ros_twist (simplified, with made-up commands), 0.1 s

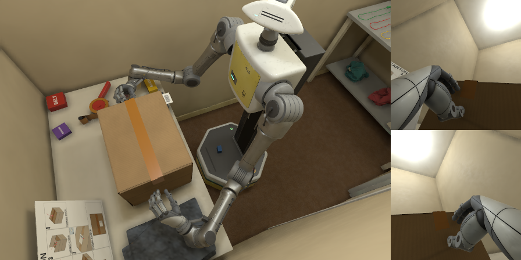R 630 -182 970, -4 100 3, 67 1 74, 39, tips 14 23 134, 25 78 136, 7 79 135, -11 80 132. L 597 320 971, 9 -100 3, -66 -8 -74, 40, tips 14 -23 134, 25 -78 136, 6 -79 135, -11 -80 132. Base. Camera 565 565 1886, -19 -46 -87, -94 34 2

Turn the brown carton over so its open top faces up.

right_twist: {linear: {x: -0.003, y: 0.055, z: 0.011}, angular: {x: 0.00, y: 0.00, z: 0.00}}
right_gripper: {position: 0.039}
right_thumb: {thumb_x: 0.000, thumb_y: 0.000, thumb_z: 0.000}
right_index: {index_x: 0.000, index_y: 0.000, index_z: 0.000}
right_middle: {middle_x: 0.000, middle_y: 0.000, middle_z: 0.000}
right_ring: {ring_x: 0.000, ring_y: 0.000, ring_z: 0.000}
left_twist: {linear: {x: -0.001, y: -0.052, z: 0.010}, angular: {x: 0.00, y: 0.00, z: 0.00}}
left_gripper: {position: 0.039}
left_thumb: {thumb_x: 0.000, thumb_y: 0.000, thumb_z: 0.000}
left_index: {index_x: 0.000, index_y: 0.000, index_z: 0.000}
left_middle: {middle_x: 0.000, middle_y: 0.000, middle_z: 0.000}
left_ring: {ring_x: 0.000, ring_y: 0.000, ring_z: 0.000}
cmd_vel: {linear: {x: 0.000, y: 0.000}, angular: {z: 0.00}}
